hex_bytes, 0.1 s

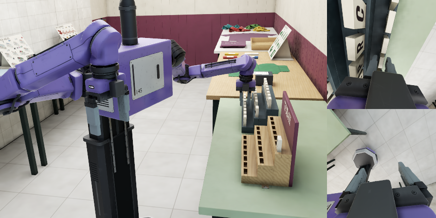R -149 318 786, 0 100 0, -58 0 -81, 94. L 398 577 1625, 0 100 0, -98 0 22, 26. Base. Camera 648, -1 34 94, 100 4 0

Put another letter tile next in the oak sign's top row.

800800800800800800000800800800800800800FFF800800800
